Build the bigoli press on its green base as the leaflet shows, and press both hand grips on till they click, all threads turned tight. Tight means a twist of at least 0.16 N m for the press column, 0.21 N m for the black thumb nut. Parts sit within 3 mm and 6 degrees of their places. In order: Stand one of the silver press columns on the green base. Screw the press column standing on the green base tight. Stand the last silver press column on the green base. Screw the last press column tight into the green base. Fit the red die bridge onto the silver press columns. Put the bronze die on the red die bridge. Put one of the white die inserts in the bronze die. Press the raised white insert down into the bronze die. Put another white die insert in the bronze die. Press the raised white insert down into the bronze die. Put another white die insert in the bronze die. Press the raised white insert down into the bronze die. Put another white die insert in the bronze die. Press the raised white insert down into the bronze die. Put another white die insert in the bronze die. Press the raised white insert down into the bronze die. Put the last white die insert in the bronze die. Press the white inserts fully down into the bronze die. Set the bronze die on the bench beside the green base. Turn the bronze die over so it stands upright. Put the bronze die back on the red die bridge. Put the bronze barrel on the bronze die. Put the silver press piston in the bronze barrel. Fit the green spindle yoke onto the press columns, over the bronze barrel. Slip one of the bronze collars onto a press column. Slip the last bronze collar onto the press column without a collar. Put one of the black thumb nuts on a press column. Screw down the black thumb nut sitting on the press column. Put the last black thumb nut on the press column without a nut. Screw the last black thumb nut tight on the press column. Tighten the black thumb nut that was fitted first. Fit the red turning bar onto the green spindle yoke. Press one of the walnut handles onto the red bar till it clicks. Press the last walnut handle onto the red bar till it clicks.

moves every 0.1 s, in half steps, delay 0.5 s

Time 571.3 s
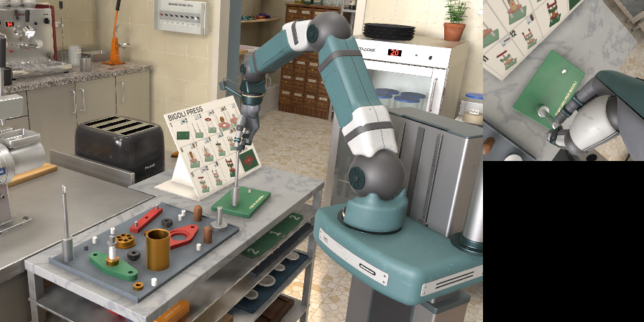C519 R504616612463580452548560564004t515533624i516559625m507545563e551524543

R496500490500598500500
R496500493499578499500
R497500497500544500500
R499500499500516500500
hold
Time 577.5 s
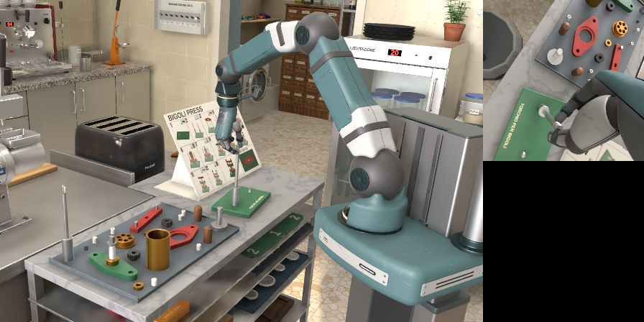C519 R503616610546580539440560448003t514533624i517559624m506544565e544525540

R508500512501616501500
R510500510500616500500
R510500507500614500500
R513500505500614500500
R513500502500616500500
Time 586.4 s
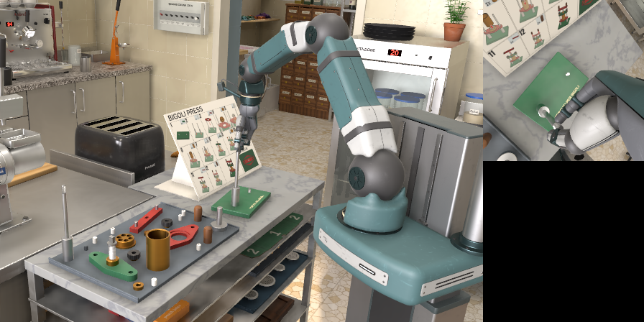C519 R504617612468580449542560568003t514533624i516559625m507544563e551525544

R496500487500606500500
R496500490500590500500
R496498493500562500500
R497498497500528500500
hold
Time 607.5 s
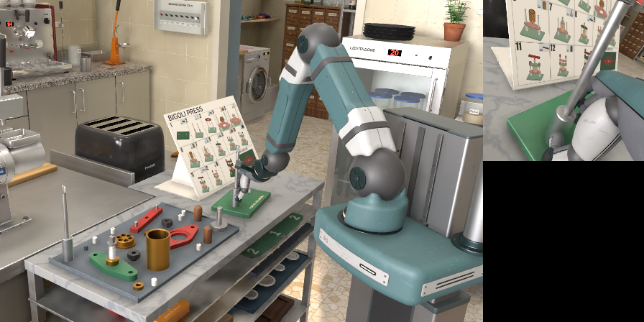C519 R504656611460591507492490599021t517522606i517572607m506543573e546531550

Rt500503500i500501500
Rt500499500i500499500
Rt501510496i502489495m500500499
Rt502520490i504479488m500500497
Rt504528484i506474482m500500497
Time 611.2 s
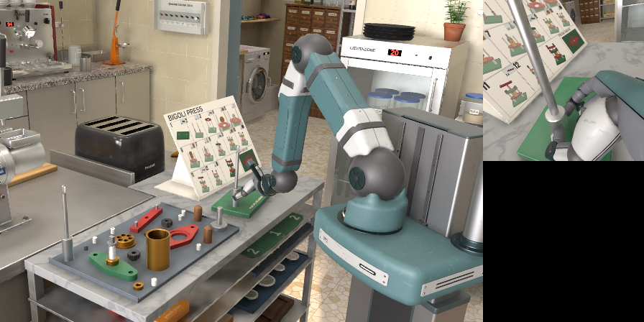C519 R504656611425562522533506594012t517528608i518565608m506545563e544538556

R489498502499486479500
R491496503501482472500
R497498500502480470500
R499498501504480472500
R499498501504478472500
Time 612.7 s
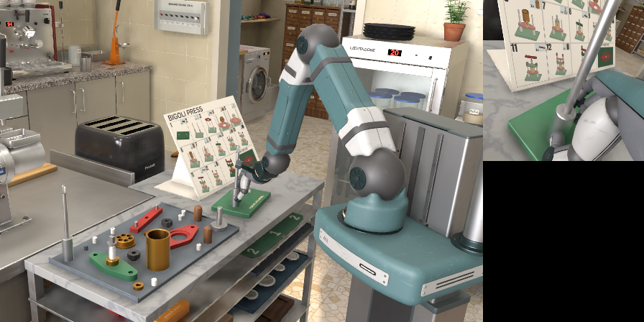C519 R504657611458590507495490599019t517523606i517570608m506544574e546532550

Rt500503500
Rt501506497i502490496m500500499
Rt502517491i504479489m500500497
Rt503526484i506472481
Rt503527484m500500497
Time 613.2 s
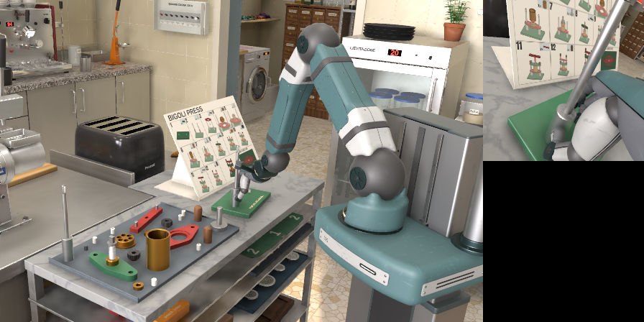C519 R503657611460591506492490599012t517528607i517567608m506544574e546531550

Rt504528483i505472481m500500497
Rm500500497
R500498503493506501500m500500497
R500498506481514504500
R501500504477518508500i506472480m500500497
R500500503480522511500
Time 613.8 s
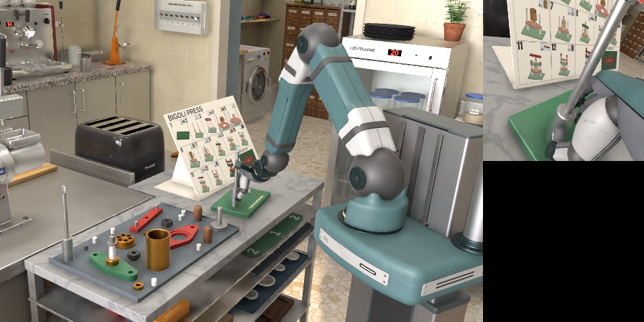C519 R503657611460592506492490599011t517529606i518566608m506545572e546531550

R500500500488522517500t506528480i505473481m500500497
R501500499496524523500
R503502497502524526500i505474483m500500497
R501502499505522528500
R502502496505520528500
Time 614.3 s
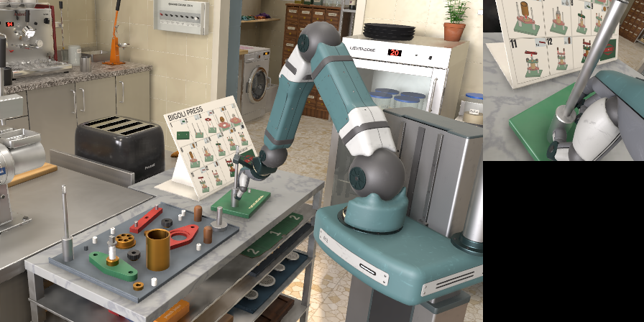C519 R503656611458591499500501600010t515530608i518565608m506545568e547530549

R502502496506520530500t506529479i505474483m500500499
R502502496506518530500
R502502496508516529500
R500500497505510520500
R500500497
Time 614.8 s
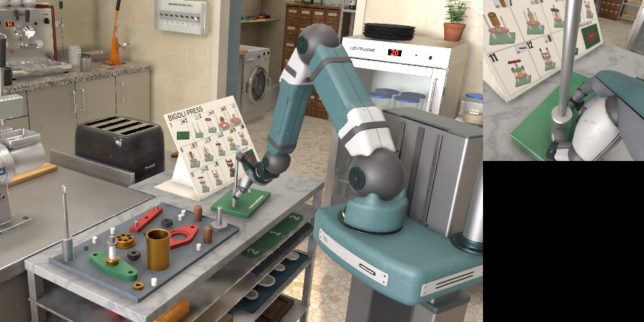C519 R503656611441580507520506598010t516529608i519564607m506545564e546532551

hold
Rt506529478
Rt506526482i504477487
Rt502512494i501489496
Rt500499500i500501500
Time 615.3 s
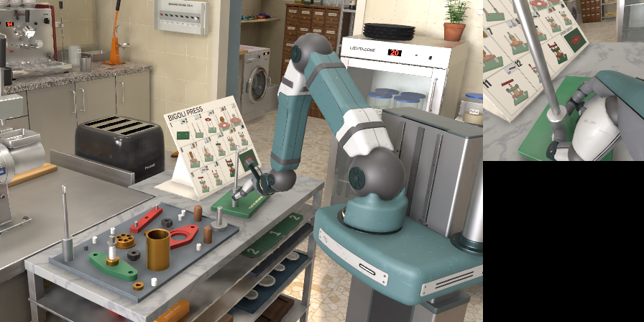C519 R503656611425562522532506594010t516529608i518564607m506545563e544538555

Rt500497500i500503500
Rt500495501i500505500
Rt500493500i499507500m500499504
Rt500496499i499504500m500498507
Rt501499498m500498508
Rm500500506
R494500503500494492500m500501504
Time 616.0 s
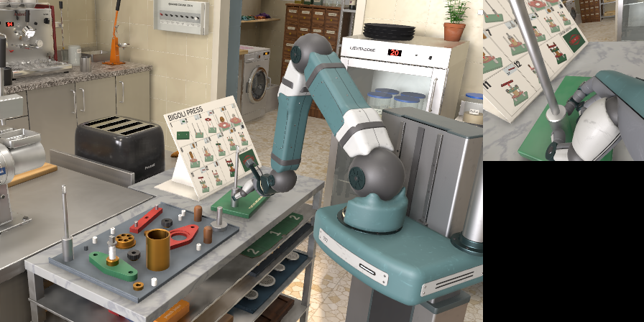C519 R503656611425562522532507594013t516527609i518566608m506545563e544538555

R490498504501486477500t500500499m500501503
R493498504501482472500
R499498501502480470500
R500498500504480472500
R500498500504478472500
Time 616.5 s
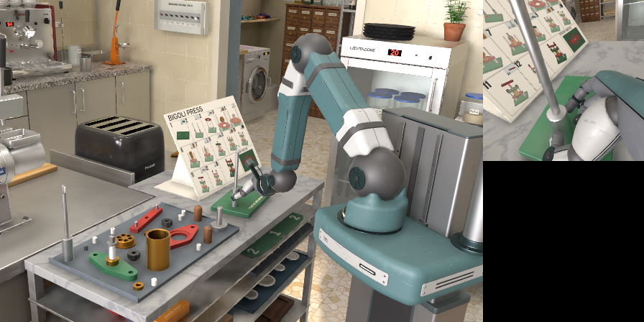C519 R503656611425563521532507595019t517523607i517571608m506543572e544538555

R499498501507478472500
R499498501508478473500
R499498501508478473500m500500501
R497498503508478476500
R497498503506484483500
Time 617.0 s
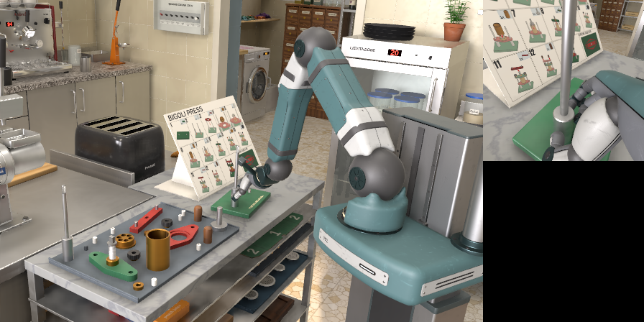C519 R502656611441580511515498599019t517523606i517571608m506544574e545534552

hold
hold
Rt501505500i500495500
hold
R497498503i500495500
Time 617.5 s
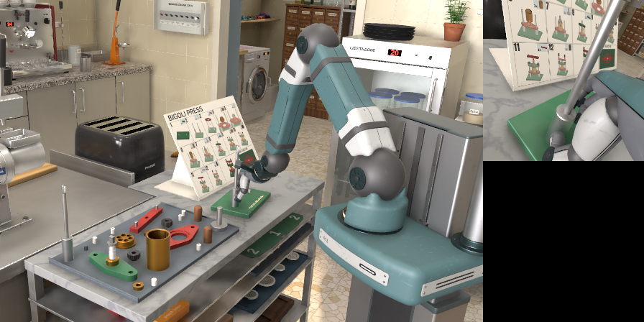C519 R503657611459591506494490599019t517523606i517571608m506543574e546532550

Ri500495500
Rt500501500i500500499
Rt500499500i500499500
Rt500506497i502491496m500500499
Rt502518491i504480489m500500497
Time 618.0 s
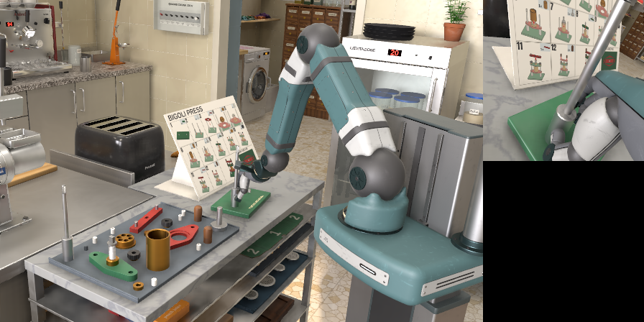C519 R503657611460592506492490599013t517527606i517567608m506543574e546532550

Rt503527485i506473481
Rm500500497
Rt503528484i505472481m500500497
Ri506472481m500500497
R500498503497502500500m500500497
R500500503486510502500m500500497
R500500503479516506500
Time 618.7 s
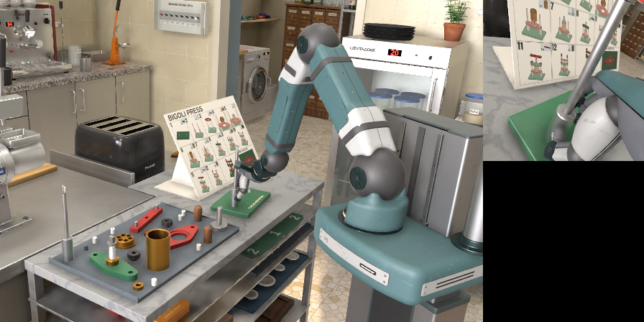C519 R503657611460592506492490599011t517529606i518565608m506544572e546532550

R501500501478520509500t505527482m500500497
R501502501485522514500
R503502500494524520500t507528481m500500497
R504502499499524525500
R504504499502522526500t509528481m500501497
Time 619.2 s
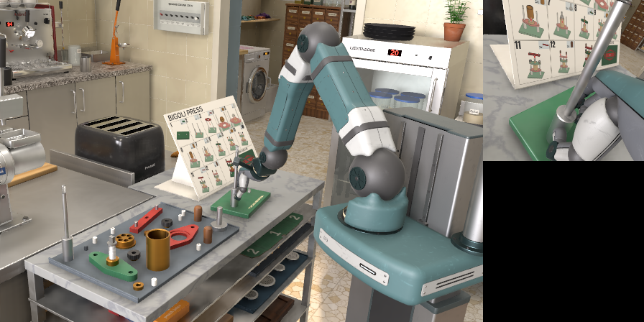C519 R503656611459591501497498600010t515530607i517565608m506544568e546531549

R504504499503522527500
R506504497505522528500
R506504497506520530500
R506504497507518531500
R506504497506514527500
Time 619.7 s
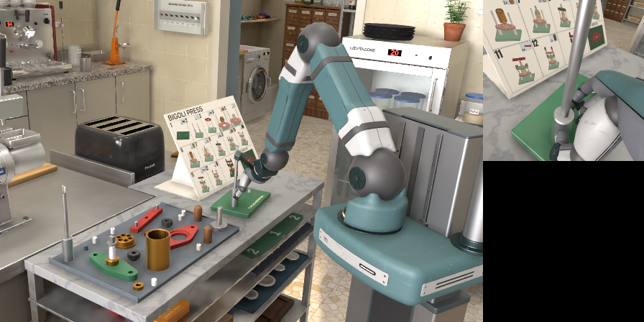C519 R502656611444583504516506599010t512530607i518565608m506544564e547531550

R504504499502508514500
R503502500500504506500
hold
Rt511527482i506471479
Rt507518491i503480489
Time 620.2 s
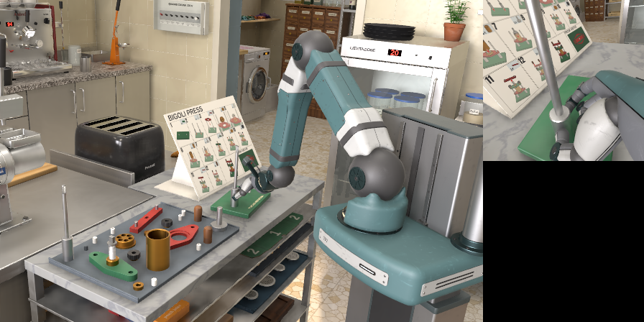C519 R502656611426565519530506595010t512531607i518566609m506545562e545536554

Rt501503499i500496499
Rt500498500i501502500
Rt500496500i501504500
R503502500t500493500i500507500m500499502
Rt502494500i499505499m500499505
Rt503497500i499502499m500500506
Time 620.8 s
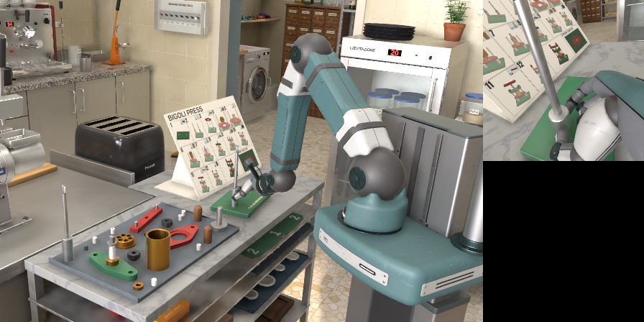C519 R502656611424562521532506595010t512530607i518566609m506545562e544538555

Rt503499500i499499499m500500506
R499500501500498494500t502500500m500500506
R494498503501490483500t502500500m500499505
R491496503501484475500
R493498501502480470500
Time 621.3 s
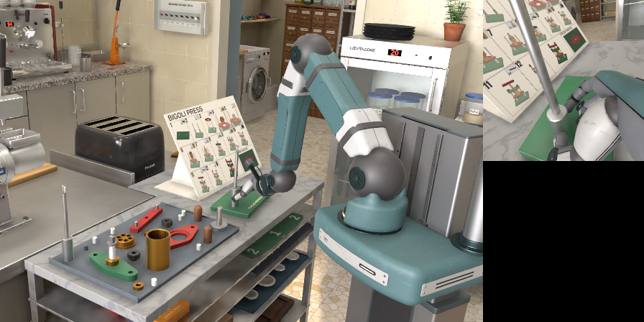C519 R503656611424562522532507594019t513524607i518571609m506544565e544538555

R497498500502480470500m500500501
R500498500504480472500
R499498501505478473500
R499498501507478472500
R499498501508478473500m500500501
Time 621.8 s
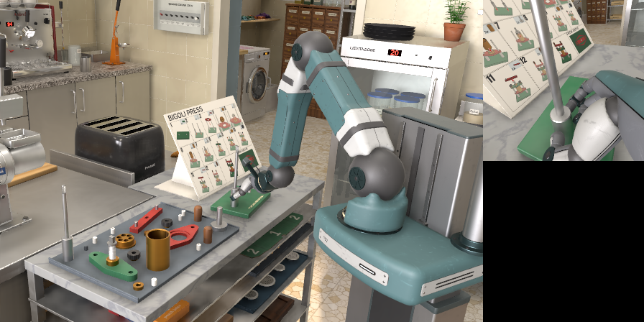C519 R502656611430569517526503596019t516523607i517571608m506544573e545536554

R497498503509476475500
R497498503508480479500
Rt500503500i500496500
Rt501505500i501495500
R497498503501498499500i501495500
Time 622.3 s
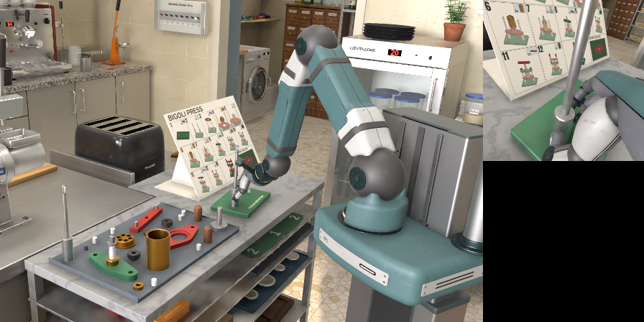C519 R502656611448585508506495600018t517523607i517571608m506544574e546532551

hold
Ri500500499
Rt500502500
Rt500503500
Rt500501500
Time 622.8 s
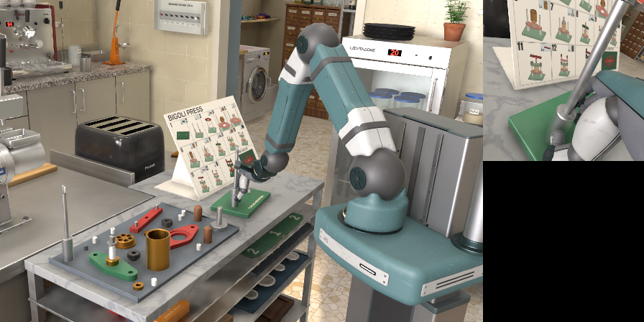C519 R503657611460591506492490599015t517526607i517568608m506543574e546531550

Rt500507496i501491496m500500499
Rt502518490i504480490m500500497
Rt503527483i506473483
Rt503528483m500500497
R500496503500500500500t503529482i502473482m500500497
R501498504490506501500
R504498504480514502500m500500497
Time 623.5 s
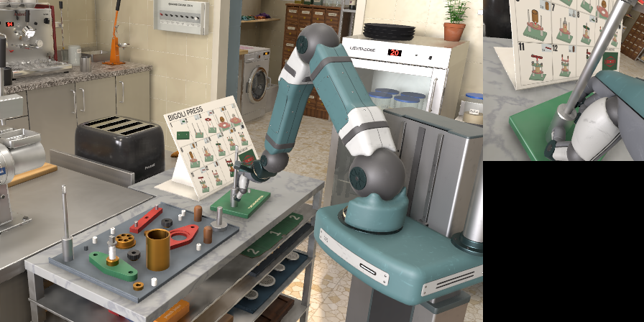C519 R503657611460591506491490599010t518530606i518566607m506544574e546532550

R504500504479518506500
R507500504481522509500t506528480m501500497
R508502503488522514500
R508502500497524520500m500500497
R510502499501524524500
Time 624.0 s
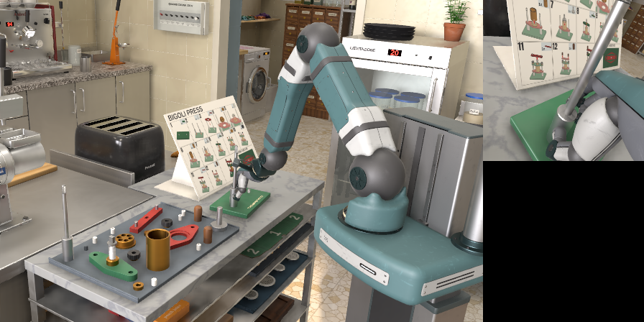C519 R502656610459591502495495600010t516530607i519566608m506545571e546531549

R511504500503524527500t510528480m500500497
R510504499505522528500
R513504499503522530500t511528480m500500497
R513504499505520531500
R511504498507518531500
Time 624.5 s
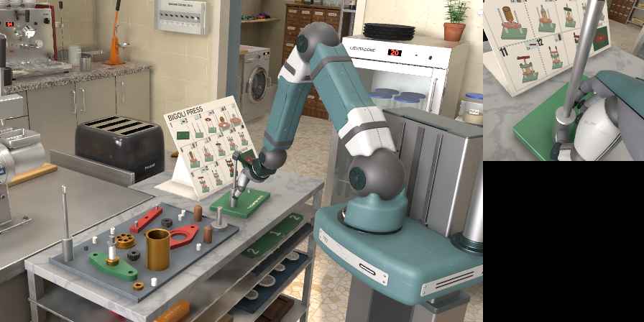C519 R501656610446584502513506599010t512531607i519566608m506545567e546531549

R510504499504512521500
hold
R508502500498504504500
Rt511529480
R508502500
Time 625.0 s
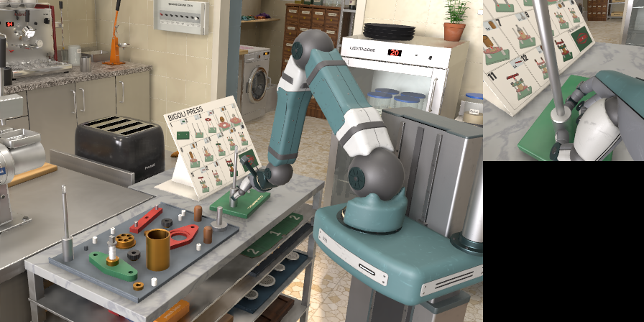C519 R501656611428567518529506596010t512530607i519565609m506545563e545535553

R500500500500500500500
hold
hold
hold
R500500500500500500500t511530479i505474481
